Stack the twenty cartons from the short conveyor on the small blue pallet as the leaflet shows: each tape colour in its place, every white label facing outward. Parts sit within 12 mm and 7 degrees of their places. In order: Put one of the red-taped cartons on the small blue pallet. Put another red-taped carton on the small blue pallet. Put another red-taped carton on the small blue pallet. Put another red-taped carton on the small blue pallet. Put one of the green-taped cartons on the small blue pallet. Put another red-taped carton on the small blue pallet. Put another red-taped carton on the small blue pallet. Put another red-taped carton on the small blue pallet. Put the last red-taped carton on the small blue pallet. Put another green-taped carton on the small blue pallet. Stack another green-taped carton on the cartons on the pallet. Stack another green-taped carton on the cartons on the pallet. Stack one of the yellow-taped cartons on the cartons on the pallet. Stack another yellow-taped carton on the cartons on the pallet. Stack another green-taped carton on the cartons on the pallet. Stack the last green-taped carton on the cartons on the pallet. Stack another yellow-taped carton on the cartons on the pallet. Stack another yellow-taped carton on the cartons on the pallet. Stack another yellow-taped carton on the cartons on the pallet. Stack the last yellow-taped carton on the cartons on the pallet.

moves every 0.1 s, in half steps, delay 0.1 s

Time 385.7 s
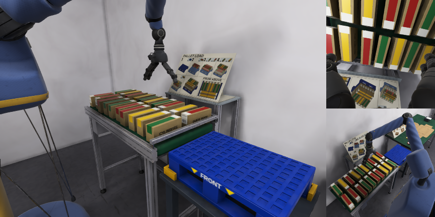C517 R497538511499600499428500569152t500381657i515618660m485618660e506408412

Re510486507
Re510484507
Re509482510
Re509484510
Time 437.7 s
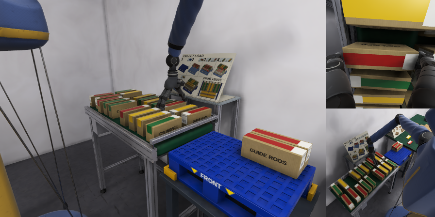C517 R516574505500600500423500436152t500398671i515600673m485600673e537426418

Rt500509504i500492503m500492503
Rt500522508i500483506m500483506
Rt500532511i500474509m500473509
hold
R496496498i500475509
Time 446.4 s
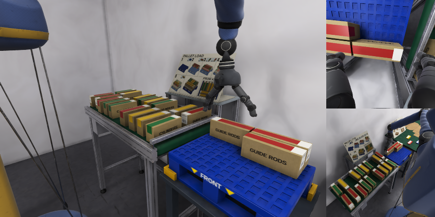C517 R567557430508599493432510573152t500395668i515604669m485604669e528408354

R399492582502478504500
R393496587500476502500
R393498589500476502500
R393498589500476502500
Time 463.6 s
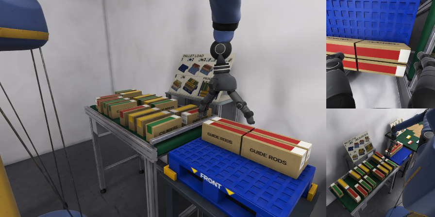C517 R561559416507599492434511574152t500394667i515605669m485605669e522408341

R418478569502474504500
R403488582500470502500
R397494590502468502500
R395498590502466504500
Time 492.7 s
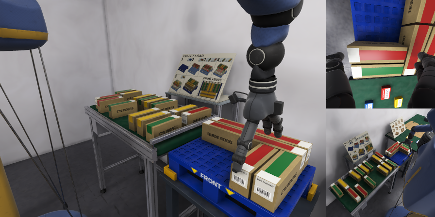C517 R569564360511599509577486563152t500393667i515606668m485606668e483425296

hold
hold
hold
R498490502498500500500
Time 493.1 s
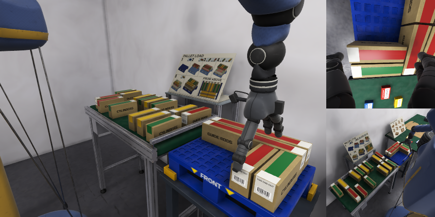C517 R570564360511599509577486563152t500393667i515606668m485606668e483425296

R496482502
R489474513498494502500e510496507
R477470525496488504500e510494507
R463468544496480504500
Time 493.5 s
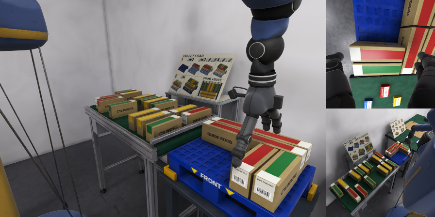C517 R567560363509599508574488566152t500393666i515606668m485606668e483423296

R450470561496472504500
R435480582496462502500e527482518
R422490597498456502500e529490522
R412494603498452502500e536490528
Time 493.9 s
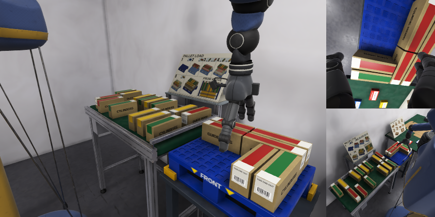C517 R554556379506600507555491583152t500393666i515606668m485606668e487419299

R412496605498450502500e542490534
R410498608498448502500e551492543
R412496605500450502500e555494553
R410498606500450502500e560492559
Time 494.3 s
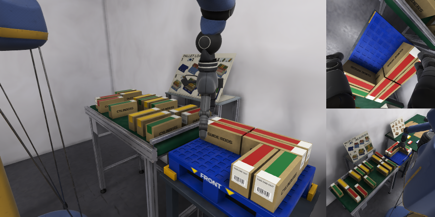C517 R536555400503600507521493597152t500393666i515606668m485606668e496417307

R410496608500450502500e566492570
R412496605498450502500e573492584
R412496605498450502500e576492594
R410496608500450500500e579486607
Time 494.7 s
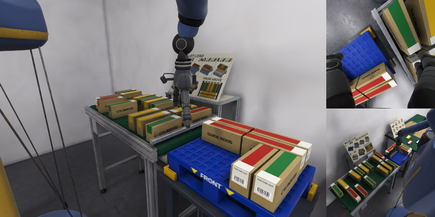C517 R517555422500600506484494599152t500393666i515606668m485606668e511415324

R410498606500450500500e579482621
R414496599500452502500e574482630
R420496595500454502500
R423498587500458500500
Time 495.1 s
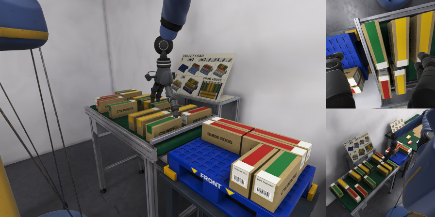C517 R499556444498600505451495587152t500393666i515606668m485606668e528411352

R425494587500460500500
R427496583500460500500e543484644
R429496582500460500500
R429496584500460500500
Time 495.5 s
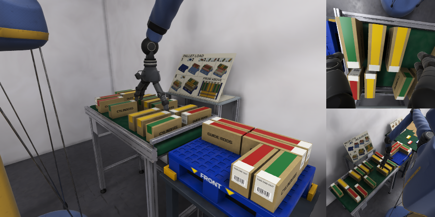C517 R484555462497600503427496569152t500393666i515606668m485606668e537408385

R427498583498460500500
R427496585500460500500e504522628
R427496583500460500500e496546604
R421496587500458500500e490568599
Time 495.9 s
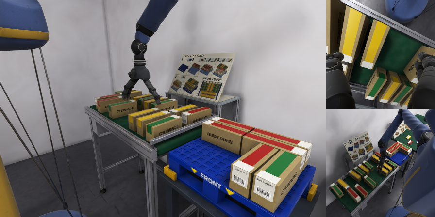C517 R469555479497600501411497545152t500393666i515606668m485606668e538412415

R417496593500454500500e482574605
R416498597500454498500e475558624
R414498601500452498500e466534642
R412496603500452498500e459518647
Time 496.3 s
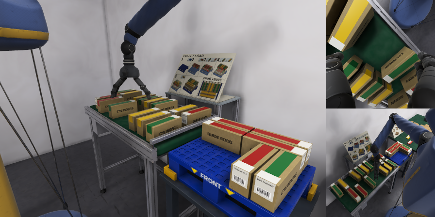C517 R451556499498600500401498512152t500393666i515606668m485606668e532424443

R410496604502450498500e451506645
R410496604502450498500
R410496604502450498500
R408496604500450498500
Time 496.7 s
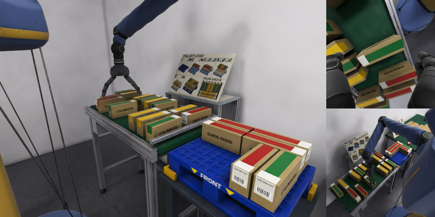C517 R432555522499600500403499475152t500393666i515606668m485606668e519425475

R412498599500452498500e427502617
R419500593502456500500e428498601
R431504580502462500500e435500582
R447506559502472500500
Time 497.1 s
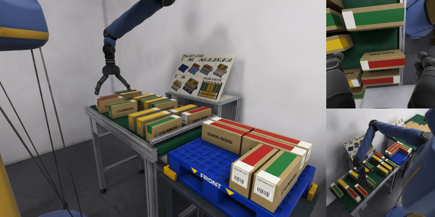C517 R416556541500600499416499445152t500393666i515606668m485606668e503425498

R460508540502480500500
R477508523502488500500
R490506509
R496504500
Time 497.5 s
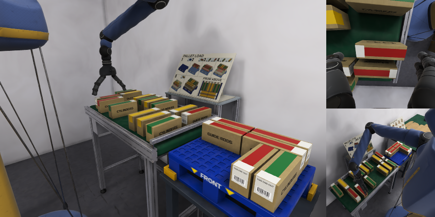C517 R410558547500600499423499437152t500393666i515606668m485606668e497427504

R498502500502500500500
hold
hold
hold
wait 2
